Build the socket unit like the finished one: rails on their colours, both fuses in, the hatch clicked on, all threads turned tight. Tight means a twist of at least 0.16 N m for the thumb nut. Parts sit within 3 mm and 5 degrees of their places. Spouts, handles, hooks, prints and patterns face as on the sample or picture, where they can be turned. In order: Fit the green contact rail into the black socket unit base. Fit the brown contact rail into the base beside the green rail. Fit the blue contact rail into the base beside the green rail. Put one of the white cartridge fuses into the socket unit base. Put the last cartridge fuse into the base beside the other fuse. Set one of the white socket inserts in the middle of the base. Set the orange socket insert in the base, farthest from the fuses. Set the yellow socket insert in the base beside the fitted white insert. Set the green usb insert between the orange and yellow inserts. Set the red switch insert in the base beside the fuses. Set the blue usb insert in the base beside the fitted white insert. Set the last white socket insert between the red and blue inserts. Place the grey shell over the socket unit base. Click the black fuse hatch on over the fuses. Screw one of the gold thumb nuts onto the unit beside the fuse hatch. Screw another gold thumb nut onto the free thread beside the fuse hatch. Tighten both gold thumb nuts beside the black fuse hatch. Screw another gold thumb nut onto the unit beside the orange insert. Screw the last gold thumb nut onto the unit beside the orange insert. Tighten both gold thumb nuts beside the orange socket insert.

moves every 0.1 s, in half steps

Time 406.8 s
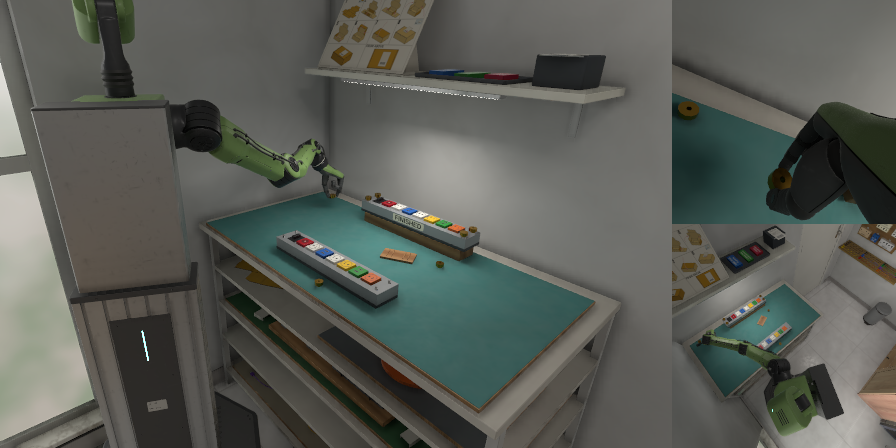C523 R500644664500600500592500538011t515528624i515565625m507544565r490541559e459595581

R500460498e500460500
R500460498e500458500
R500458498e500458500
R500458500e500458500
R500460500e500460500
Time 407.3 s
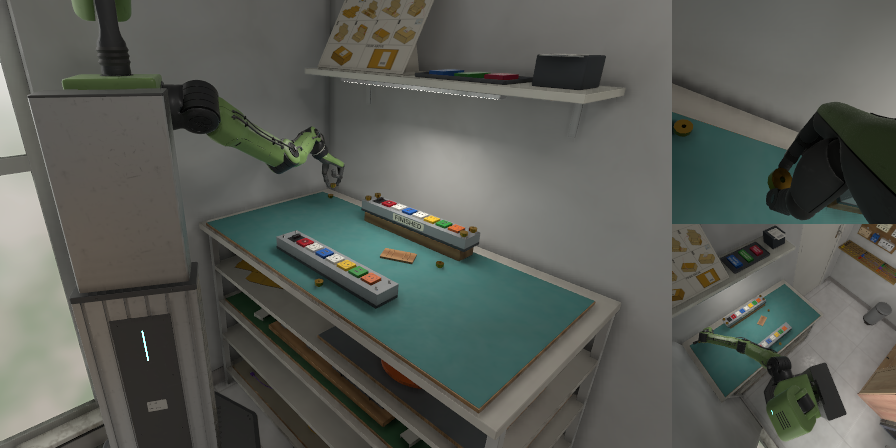C523 R500633663500600499592500538011t515528624i515565625m507544565r490541559e459584581

R498458500e500460500
R498460500e500460500
R500468500e498462500
R500482498e498472498
hold
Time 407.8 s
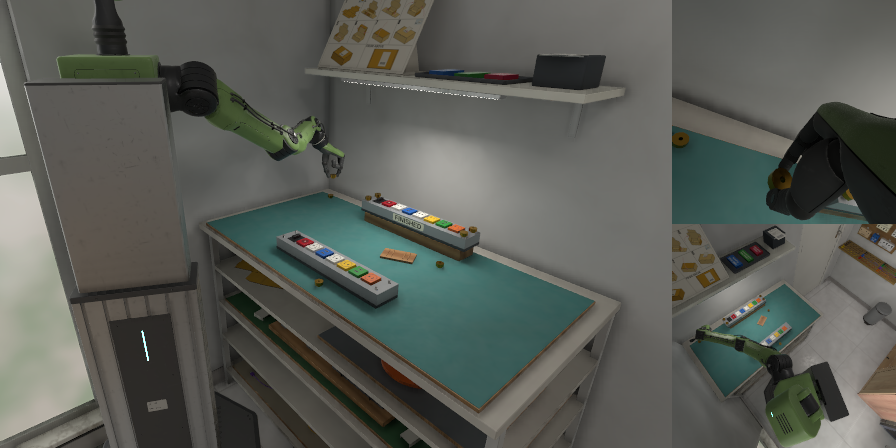C523 R500624663500600500592500538011t515528624i515565625m507544565r490541559e459574581

hold
hold
hold
hold
R493490485498502498500
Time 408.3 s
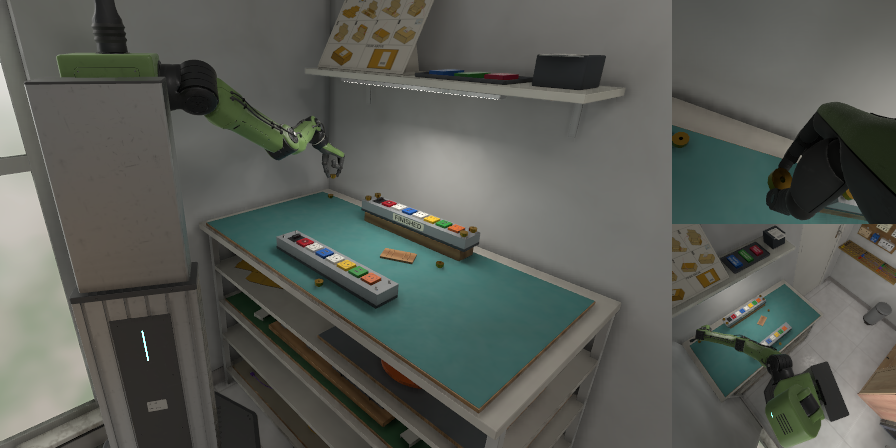C523 R500624663500600499592500538011t515528624i515565625m507544565r490541559e459574581

R486484468493504495500
R478490449494504491500
R474498436496502487500t500508498i501493498r500501499
R471504428499498486500t500510498i501491498m500500499r500501498
R468506427505494483500t501511497i502490497
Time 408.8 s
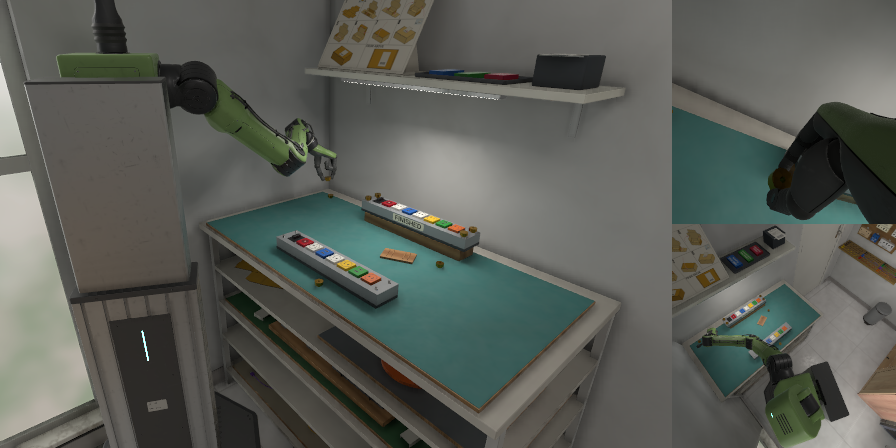C523 R494623647512599497592490537011t515529624i515565625m507544564r490542557e465582567

R465510421509488484500t501512497i502488497m500501498r500501498
R466512417509482484500t501513496i502487496
R464516413508476486500t501514496i502486496
R463518411506472491500
R461522408505470495500
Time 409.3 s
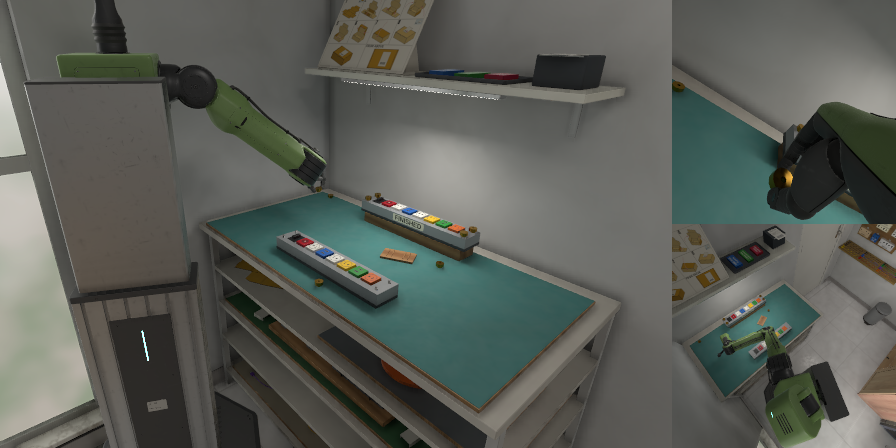C523 R485626624524597509581475554010t515530624i516564625m507545563r490543556e480581539

R461524408500470498500
R460526406494474501500
R460526406491478506500
R461528408489482508500
R463532409486486513500
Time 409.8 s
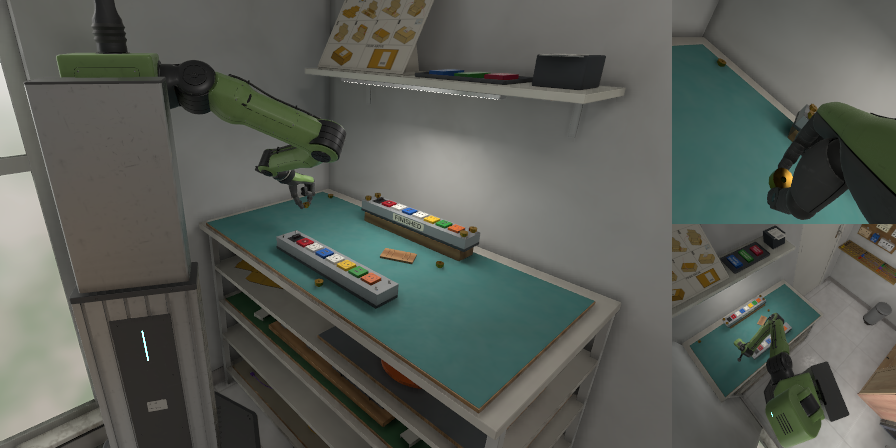C523 R476631601519598509569480570010t515530624i516564625m507545563r490543556e494561526

R465536409486492515500
R470536414487496519500
R478534435491500518500
R486530456495502515500
R494520477498502509500t502511497i501489497
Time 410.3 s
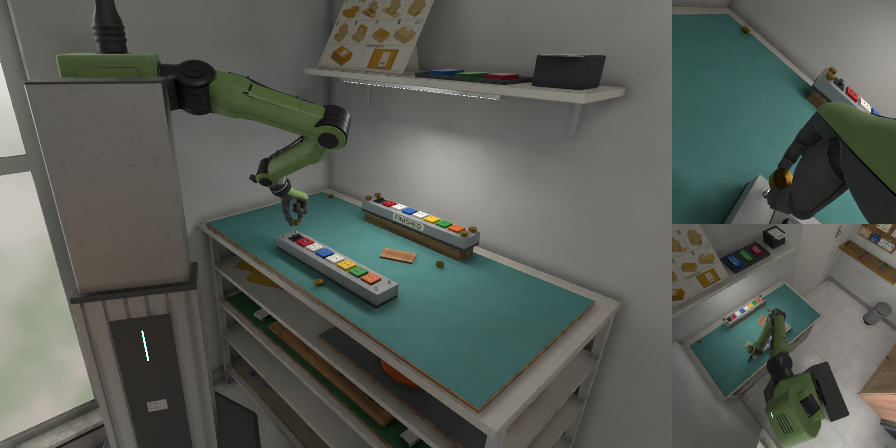C523 R468640581503600500568498573010t515530624i516564625m507545563r490543556e498551524

Rt502507498i501493498
R500502498500500500500t501505499i500495499m500500501r500500501
R500500498m500499501
R500500498500500500500m500499502r500499502
hold
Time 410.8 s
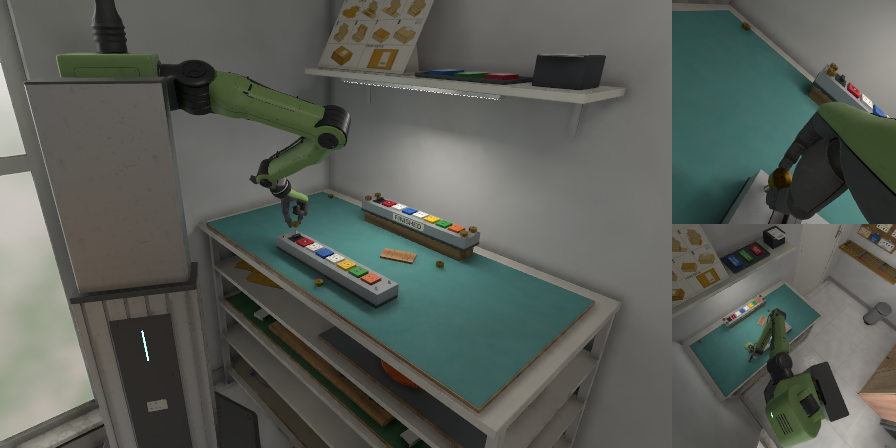C523 R468641580503600499568499573011t516529624i515565626m507544564r490543557e497551523

R500500500500502502500
R502500500505514505500
R502502500509524506500
R502506500507520505500
R500510498502510502500
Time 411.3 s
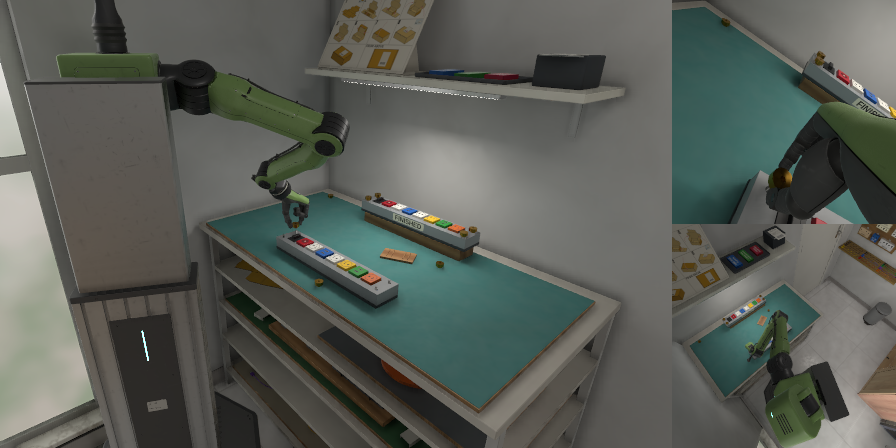C523 R468642580499600504577498563011t516529624i515565626m507544565r490542558e496555520

R500510500500504500500
R500510500500504500500
R500510502500504500500
R500510500498504500500
R498510500
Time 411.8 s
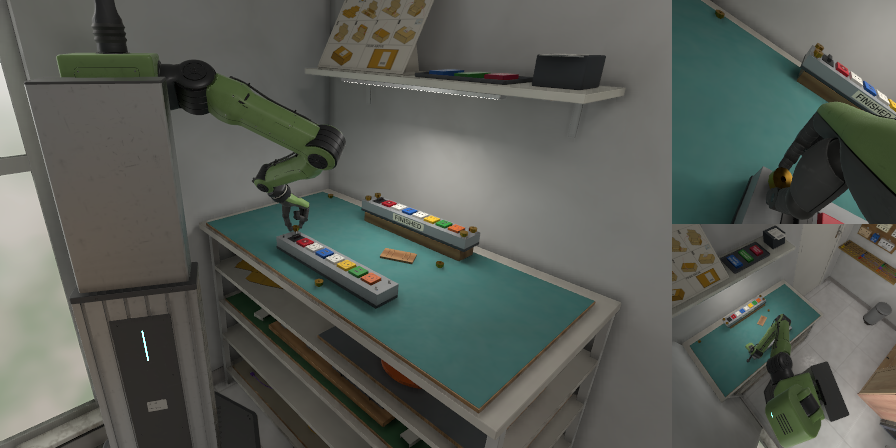C523 R468645580499600503580499561011t516529624i515565626m507544565r490542558e493562515

R498510500500504500500
R500508500t499505499i501493498
hold
R498500498500500500500t499505499i501491498
hold
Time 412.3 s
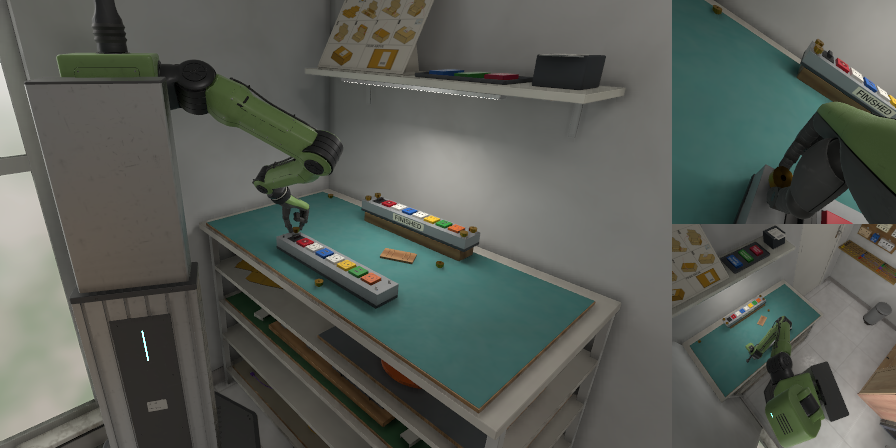C523 R468646581499600503581499559010t515530624i515566626m507544565r490542558e492565513

Ri501492498
R500498498500498500500t500502499i501496499
R502498498500494502500t500499500i500500499
R513498496500490502500t500498500i500501500
R526498495498488498500t500498500i500501500
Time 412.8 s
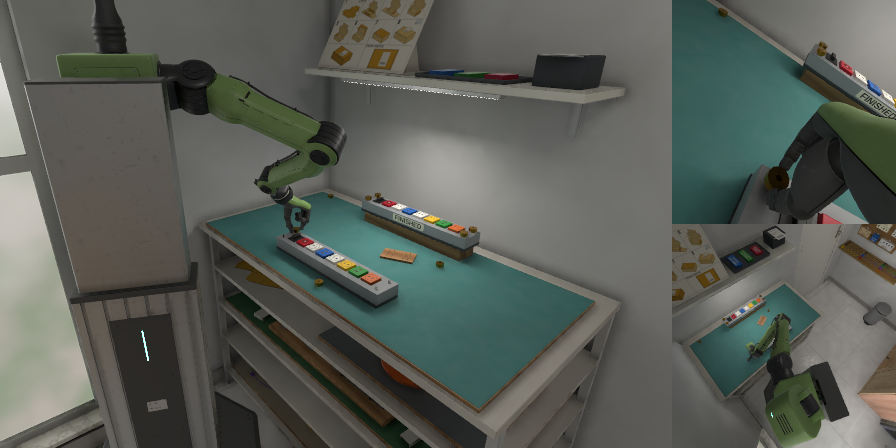C523 R470646580498600503577500563014t515527624i515567625m507544565r490542558e494560516

R512500510500492500500
R485502529505496503500
R469500520500500500500
R465498496490502492500t503507499
R483498475486502490500
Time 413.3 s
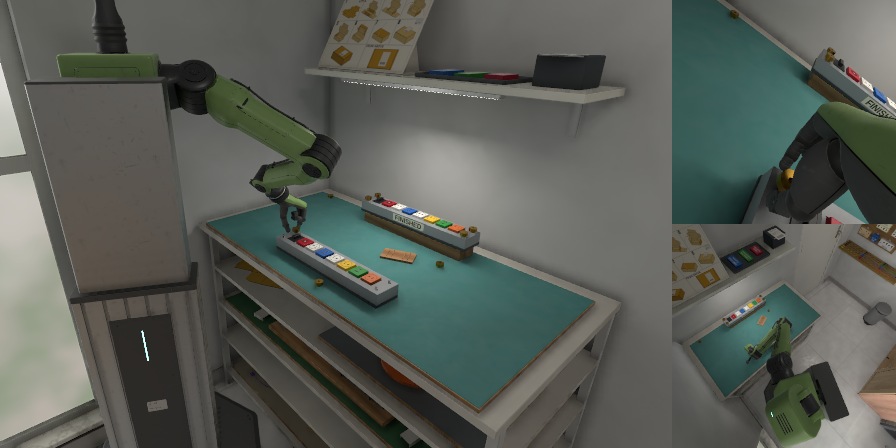C523 R466646581501600499576500565014t515528624i515569626m507544565r490542558e490567513

R514500463491500494500t501500500m500501503r500499504
R534502475500500500500t500499500i500496499m500499504
R535500502510500508500i500492499m500499504
R513500526512500510500
R483500540510500508500i500499500m500500502r500499502
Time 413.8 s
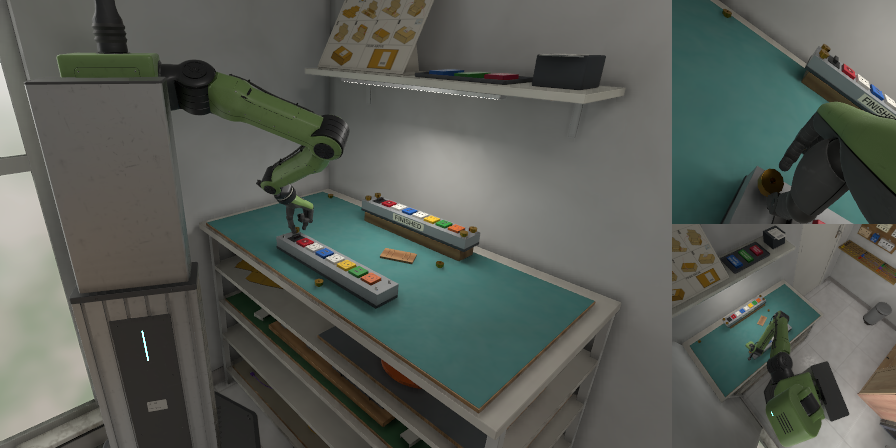C523 R471646581497600503576500565017t512523624i515567625m507543569r490541562e496556518

R466500523502500500500t501501500m500500502r500499503
R465500496490500492500t504505500m500500502
R485500472486500490500m500500502
R515498461491500494500t500501500m499500502r500500501
R534500475500500498500m499500502
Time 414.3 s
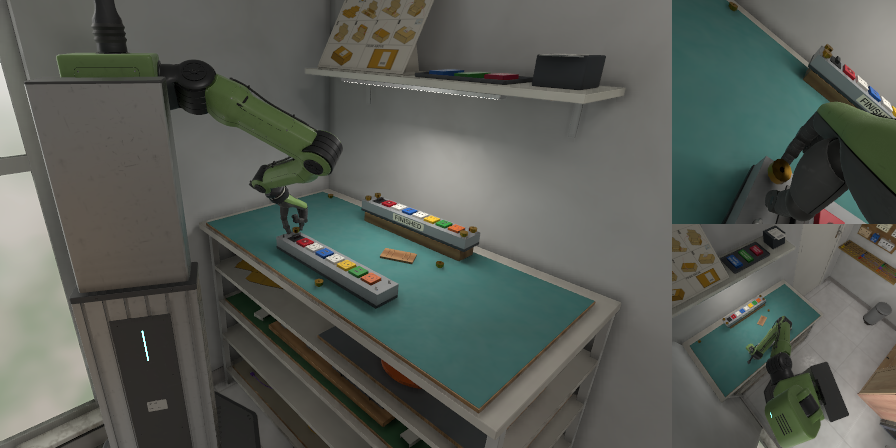C523 R468646578502600497576500565016t515527624i515572626m506543572r490540565e491565512

R535500504509500506500i500492499
R513500526512500510500
R483502538510500508500t500499500i500499500
R467500522502500500500r500500501
R464498494490500492500t504505500m500500501
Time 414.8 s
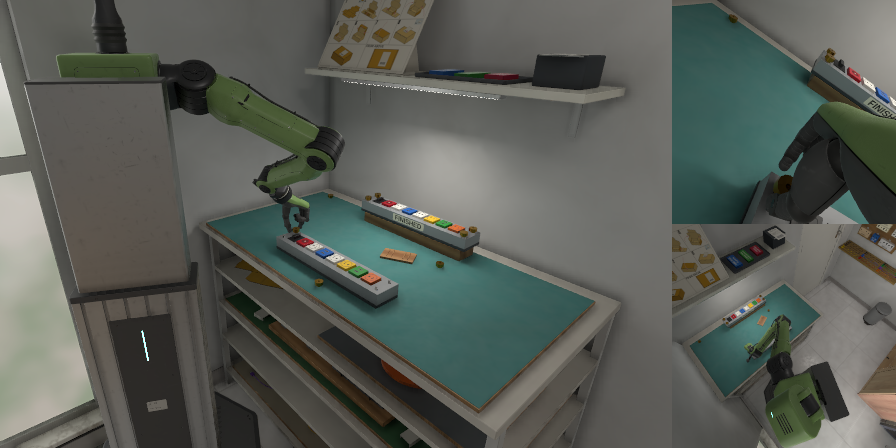C523 R468646583498600503576500565016t514524624i515567626m506543573r490540565e493563515

R485500472486502490500
R514500463491502494500
R534502475500500500500
R537500501509498506500i500492499
R515500526512500508500t500499500
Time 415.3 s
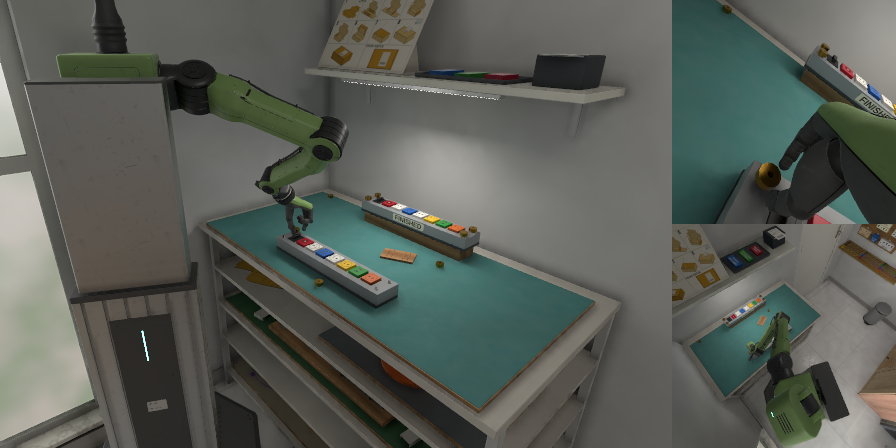C523 R471646579500600500576500565014t515527625i515568626m506543574r490540566e495557517

R483500538510500508500i500499500
R466500523502500502500
R465498496490500492500t503505499
R485498472486500490500
R513500461491500494500
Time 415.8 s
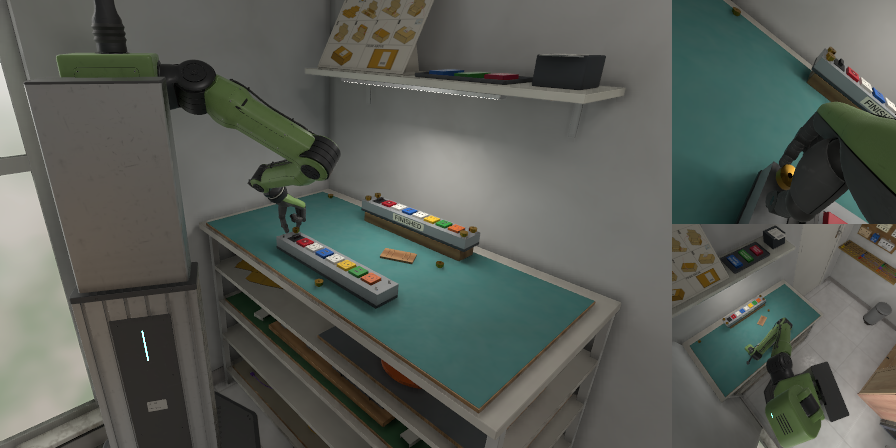C523 R466646580502600498575500566017t515527624i516573627m506543574r490540566e490568512

R534502473500502498500
R537500501509500506500i499492498
R515500526512498510500
R483502540510500508500i500499499
R466500523502502500500t501501500i500501500
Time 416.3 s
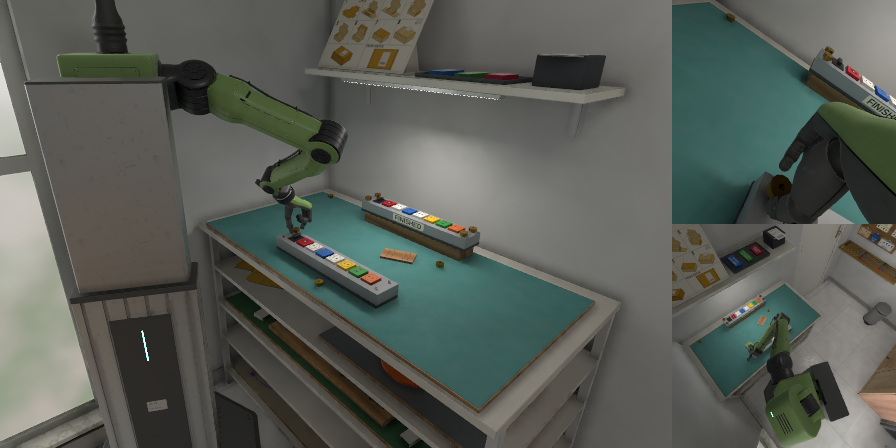C523 R469646583497600504576500565018t513522625i515567625m506543574r490540566e495559517

R464498494490500492500t504505500
R485500472486500490500
R514500463491500494500
R534502475500500500500i500496500
R535500504509500506500t499500500i500491499
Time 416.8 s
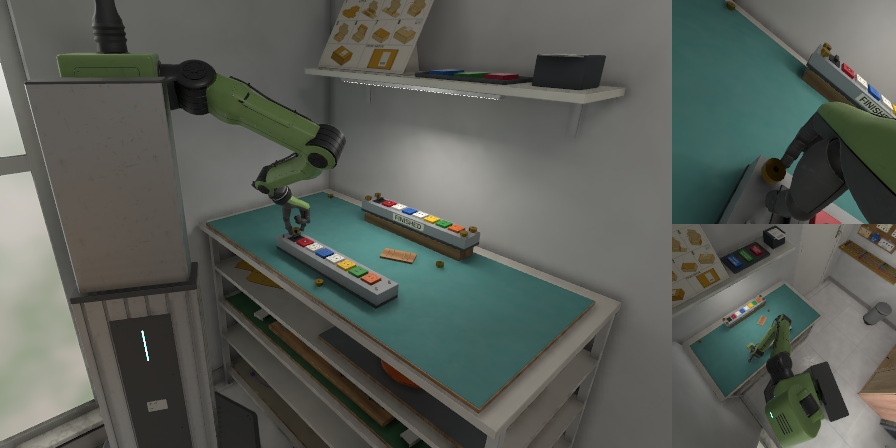C523 R469646578502600498576500566015t516527624i515571626m506543574r490540566e493562514

R515500526512500508500
R484500537510500508500i500499500
R466500523502500502500
R463498497490502492500t505505499
R485498472486502490500
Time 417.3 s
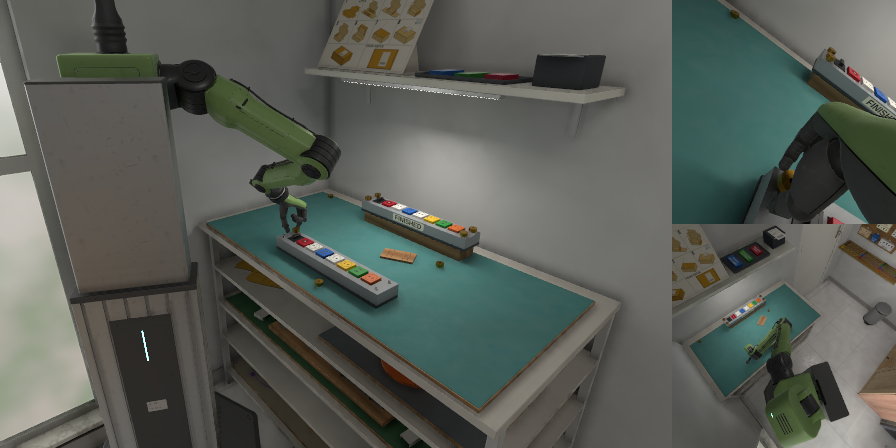C523 R465646581500600499576500565014t515526624i515568626m506543574r490540566e490568512

R515500461491500494500t501501500
R536502475500500498500
R535500502509500506500i499492498
R513500526512498510500t499500500
R483500540510498508500i500499500
